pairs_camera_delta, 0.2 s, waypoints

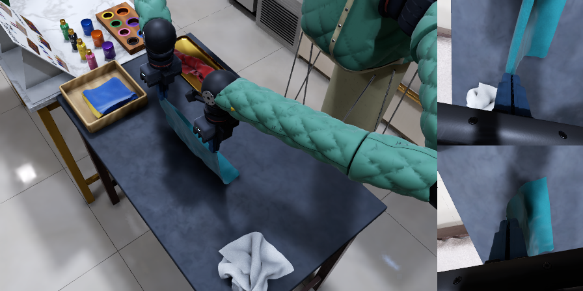R -167 -151 1199, -7 63 77, 79 -44 43, 2. L -12 3 1070, -8 63 78, 79 -43 43, 1. Base. Camera 1104, 0 -58 -81

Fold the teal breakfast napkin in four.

R: position x=-21 y=+23 z=+5 rotation rx=-0.7 ry=-0.9 rz=+0.6 grip=+3 | L: position x=-21 y=+23 z=+6 rotation rx=-0.9 ry=-0.7 rz=+0.5 grip=-1 | base forward=+0 left=+0 turn_left=+0.0
